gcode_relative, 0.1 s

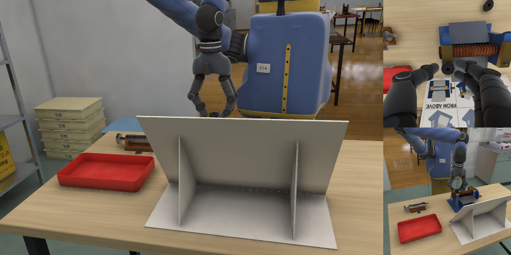R 770 -43 175, 1 0 -100, -9 100 0, 36, tips 0 -30 177, 15 28 178, -15 28 178. Camera 1589 312 492, -82 -43 -38, -44 89 -7

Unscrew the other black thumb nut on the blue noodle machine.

G91 G1 X0.0 Y0.6 Z0.2 A-0.1 B0.0 C-9.5 S36.5
